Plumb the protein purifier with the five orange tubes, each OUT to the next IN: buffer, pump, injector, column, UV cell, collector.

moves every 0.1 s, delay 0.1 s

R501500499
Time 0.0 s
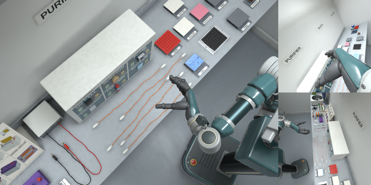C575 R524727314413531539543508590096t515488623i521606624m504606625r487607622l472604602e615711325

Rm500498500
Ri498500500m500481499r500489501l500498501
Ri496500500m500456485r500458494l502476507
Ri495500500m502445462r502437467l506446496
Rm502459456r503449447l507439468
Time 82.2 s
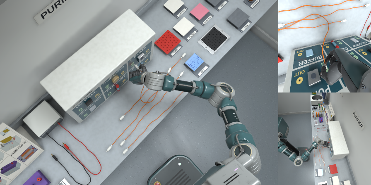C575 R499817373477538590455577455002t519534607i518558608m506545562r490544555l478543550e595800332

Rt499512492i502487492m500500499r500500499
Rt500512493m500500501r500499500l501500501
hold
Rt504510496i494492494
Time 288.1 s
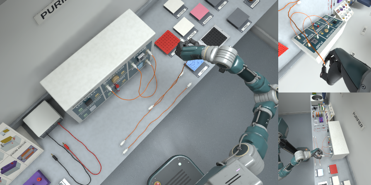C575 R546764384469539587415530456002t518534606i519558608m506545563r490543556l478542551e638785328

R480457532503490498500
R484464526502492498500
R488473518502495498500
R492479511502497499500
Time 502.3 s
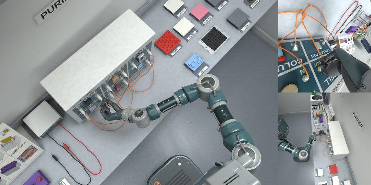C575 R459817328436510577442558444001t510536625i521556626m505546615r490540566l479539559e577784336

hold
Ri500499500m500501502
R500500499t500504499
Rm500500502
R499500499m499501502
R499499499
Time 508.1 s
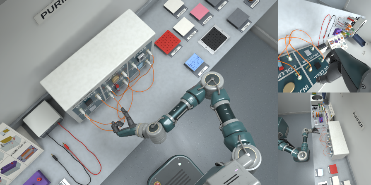C575 R480802304444534575438542434045t515501625i516579612m506543574r490541566l479539559e580780338

R517485488487505499500t500508491i500500497
R509492492493502499500t500511484
Rt500510494i500496498m500500499l500500499
Rt500499501i500501500m500500499l501500500
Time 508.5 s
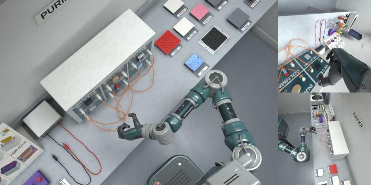C575 R485798301447544573435535432032t516514612i516578609m506544574r490541566l478539560e582779339

Rt500500497i500501500
Rt500502497i500499500
Rt500508496i501493498m500500497r500500497l500500498
Rt499500499i500499500m500500501r500499500l499500500
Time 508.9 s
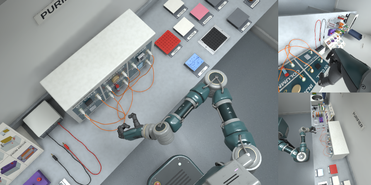C575 R485798301447544573435535432029t516516611i516576608m506544573r490541565l479539559e582779339

Rt500498497i500503501r500500501l500500501
Rt500497497i499505501l500500501
hold
hold
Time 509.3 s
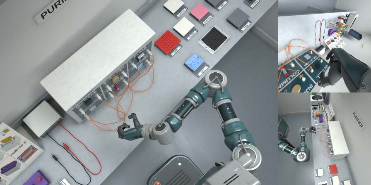C575 R485798301447544573435535432032t516515608i516579609m506544575r490540566l479539560e582779338

hold
hold
hold
hold
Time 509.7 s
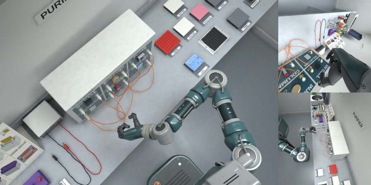C575 R485798301447544573435535432032t516514608i516579609m506544575r490541566l479539560e582779339

hold
hold
hold
hold
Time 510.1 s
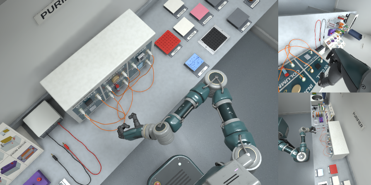C575 R485798301447544573435535432032t516514608i516579609m506544575r490541566l479539560e582779339

done
